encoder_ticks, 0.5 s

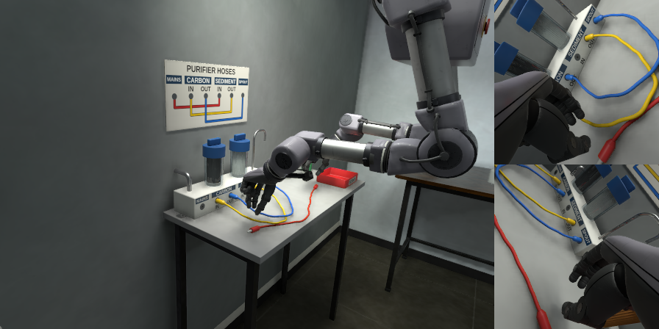R joints -21 -5 114 24 -56 -61, 366 -186 75, 26 -8 -96, 68 73 13, 29, tips 15 25 124, 22 69 125, 5 68 125, -11 40 66, -27 38 59. L joints -26 -3 115 12 -47 -43, 339 238 67, 19 17 -97, -85 51 -8, 24, tips 15 -27 124, 22 -67 125, 5 -66 126, -11 -40 66, -27 -38 59. Torso joints 569. Base. Camera -129 897 421, 58 -76 -27, -79 -62 4
1807,1991,3349,2321,1416,1349,29,15,25,124,22,69,125,5,68,125,-11,40,66,-27,38,59,1747,2015,3354,2188,1515,1564,24,15,-27,124,22,-67,125,5,-66,126,-11,-40,66,-27,-38,59,569,0,0,2048

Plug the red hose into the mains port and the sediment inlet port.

1789,1941,3288,2141,1534,1509,28,15,25,124,23,69,125,5,69,125,-11,40,66,-27,38,59,1725,1944,3282,1916,1628,1847,24,15,-28,123,22,-67,125,5,-66,126,-11,-40,66,-27,-38,58,569,0,0,2048
